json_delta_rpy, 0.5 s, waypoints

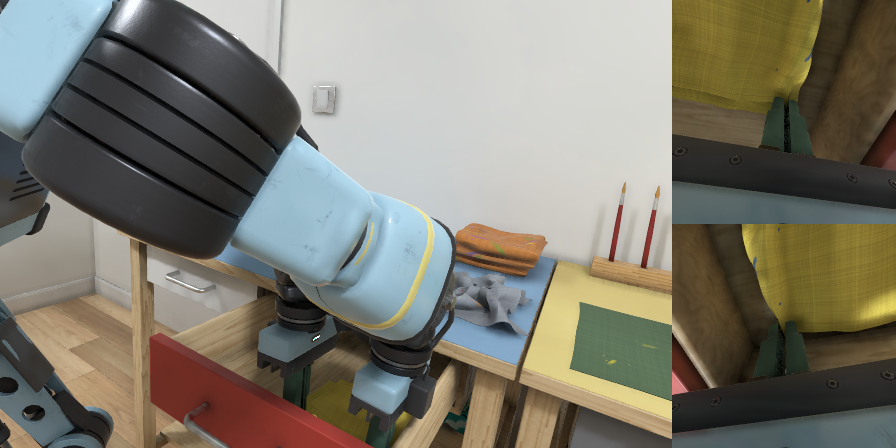R 527 -205 689, -8 -2 -100, 67 73 -7, 5. L 438 -122 689, -1 -9 -100, -68 -73 7, 3. Base. Camera 376 -586 1058, 19 95 -23, 98 -18 9

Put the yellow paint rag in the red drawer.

{"right": {"position": {"x": -2.3, "y": -2.1, "z": 0.1}, "rotation": {"roll": -0.1, "pitch": 0.0, "yaw": 0.0}, "grip": 0.09}, "left": {"position": {"x": -1.7, "y": -1.9, "z": 0.2}, "rotation": {"roll": -0.2, "pitch": 0.4, "yaw": 0.0}, "grip": 0.16}, "base": {"forward": 0.0, "left": 0.1, "turn_left": 0.0}}
